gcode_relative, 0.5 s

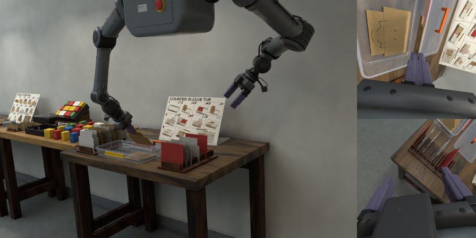R 389 71 1141, -39 56 -74, 53 79 32, 94. L 227 618 959, 66 9 -75, 74 10 67, 0. Base. Camera -917 -1040 1398, 65 73 -19, 74 -67 -6

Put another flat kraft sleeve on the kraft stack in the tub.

T2 G91 G1 X1.5 Y-0.1 Z-32.9
